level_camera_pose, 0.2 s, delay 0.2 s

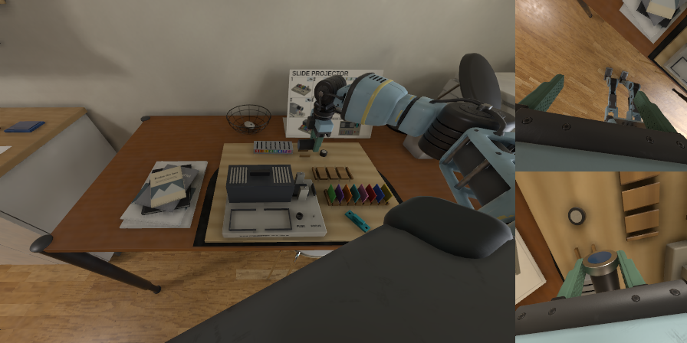R 222 421 536, 1 100 1, 2 1 -100, 49. L -396 119 60, 0 100 0, 91 0 41, 110. Base. Head -24 47. Camera 520, 0 73 68, 100 0 0
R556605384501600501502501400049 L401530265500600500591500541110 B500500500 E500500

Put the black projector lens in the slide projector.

R548593358505600501502501400041
